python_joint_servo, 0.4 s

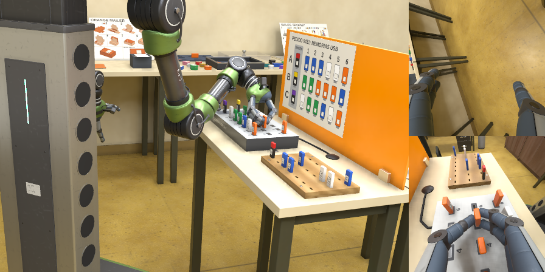R joints 10 17 101 118 104 -1, 432 -455 838, -67 -41 -62, -56 83 6, 3, tips 0 -10 144, 12 10 146, -12 11 146. L joints 0 -9 119 0 -104 0, 510 221 700, 72 0 -69, -69 0 -72, 126, tips 0 75 145, 12 -74 147, -12 -74 147. Torso joints 458. Base. Camera -1029 -807 1263, 89 34 -31, 38 -93 5
right.servo_j([0.181, 0.303, 1.763, 2.061, 1.815, -0.009])
right.gripper.move(0.003)
right.move_thumb(0.000, -0.010, 0.144)
right.move_index(0.012, 0.010, 0.146)
right.move_middle(-0.012, 0.011, 0.146)
left.servo_j([0.002, -0.149, 2.074, 0.002, -1.815, -0.002])
left.gripper.move(0.126)
left.move_thumb(0.000, 0.075, 0.145)
left.move_index(0.012, -0.074, 0.147)
left.move_middle(-0.012, -0.074, 0.147)
torso.move(0.458)
base.move(0.000, 0.000, 0.000)

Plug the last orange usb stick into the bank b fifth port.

right.servo_j([0.181, 0.289, 1.732, 2.070, 1.793, 0.032])
right.gripper.move(0.000)
right.move_thumb(0.000, 0.012, 0.132)
right.move_index(0.012, -0.010, 0.136)
right.move_middle(-0.012, -0.008, 0.137)
left.servo_j([0.001, -0.147, 2.072, 0.001, -1.816, -0.001])
